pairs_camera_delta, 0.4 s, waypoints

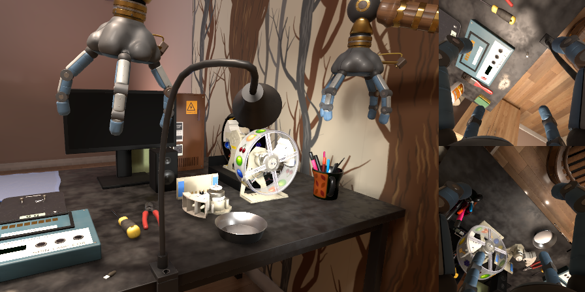R 374 -90 872, -4 98 18, -86 6 -51, 171, tips 0 -96 179, 95 0 179, 0 95 179, -95 0 179. L -203 -64 613, -20 95 24, 94 11 33, 170, tips 0 95 179, 94 0 179, 0 -95 179, -94 0 179. Camera 383, 3 -98 -19

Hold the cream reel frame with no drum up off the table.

R: position x=-25 y=+9 z=-1 rotation rx=-0.1 ry=-2.7 rz=+1.0 grip=-27 thumb thumb_x=+0 thumb_y=+11 thumb_z=+0 index index_x=-18 index_y=+0 index_z=+0 middle middle_x=+0 middle_y=-18 middle_z=+0 ring ring_x=+18 ring_y=+0 ring_z=+0 | L: position x=-13 y=+1 z=+33 rotation rx=+3.6 ry=+10.2 rz=+12.4 grip=-27 thumb thumb_x=+0 thumb_y=-11 thumb_z=+0 index index_x=-18 index_y=+0 index_z=+0 middle middle_x=+0 middle_y=+18 middle_z=+0 ring ring_x=+18 ring_y=+0 ring_z=+0
